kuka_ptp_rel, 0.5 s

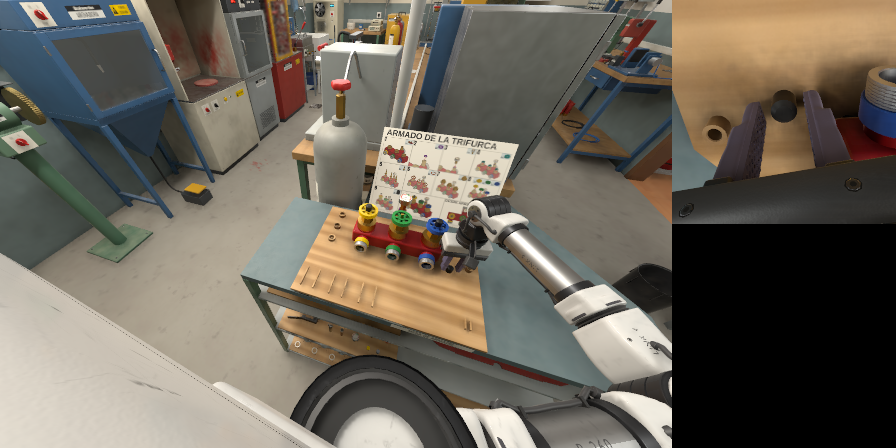R joints 68 87 -92 104 -94 89 -158, 718 -134 31, 0 0 -100, -25 97 0, 31. Torso joints 625. Base. Camera 244 32 597, 63 28 -72, 40 -92 0

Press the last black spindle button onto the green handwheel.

PTP_REL {A1 0.02, A2 -0.12, A3 -0.26, A4 -0.02, A5 -0.16, A6 -0.18, A7 -0.03}
GRIP(8.6)
